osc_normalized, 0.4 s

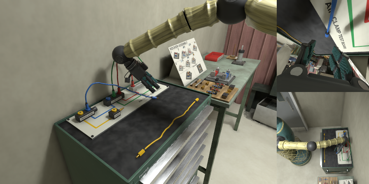R 861 -326 89, -50 -44 -75, 67 -75 0, 54. Base. Camera 427 380 486, 53 -71 -47, -81 -59 -3

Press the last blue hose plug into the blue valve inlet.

[-0.001, -0.008, -0.004, 0.000, 0.000, 0.000, 0.04, 0.000, 0.000, 0.000]
